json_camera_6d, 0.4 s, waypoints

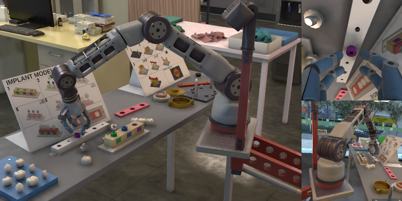R -286 109 1801, 12 77 63, -93 -14 34, 34, tips 19 -25 147, 18 25 147, -18 24 147, -18 -24 147. Base. Camera 826, 0 -93 -37
{"arm": {"position": [-0.286, 0.109, 1.801], "rotation": [-0.348, 0.622, -0.702, -0.930, -0.136, 0.340], "gripper": 0.034, "thumb": [0.019, -0.025, 0.147], "index": [0.018, 0.025, 0.147], "middle": [-0.018, 0.024, 0.147], "ring": [-0.018, -0.024, 0.147]}, "base": [0.000, 0.000, 0.000]}

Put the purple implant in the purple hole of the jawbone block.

{"arm": {"position": [-0.287, 0.118, 1.805], "rotation": [-0.354, 0.621, -0.699, -0.928, -0.139, 0.347], "gripper": 0.021, "thumb": [0.019, -0.017, 0.146], "index": [0.018, 0.015, 0.145], "middle": [-0.018, 0.015, 0.145], "ring": [-0.018, -0.016, 0.145]}, "base": [0.000, 0.000, 0.000]}
